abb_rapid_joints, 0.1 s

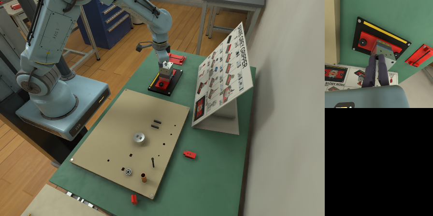R joints -19 35 33 104 -39 56 12, 428 333 93, 0 0 -100, -60 80 0, 7. Torso joints 522. Base. Camera 712 -303 602, -26 58 -77, 92 38 -2
MoveAbsJ [-18.7,34.7,33.0,104.3,-39.4,56.4,11.7], vmax, fine, tool0;
g_MoveTo 7.0;
Set_torso [522.4];
Set_base [0.0,0.0,0.0];

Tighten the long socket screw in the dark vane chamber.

MoveAbsJ [-23.1,33.5,26.7,103.5,-34.6,56.0,32.2], vmax, fine, tool0;
g_MoveTo 0.0;
Set_base [0.0,-0.2,0.0];
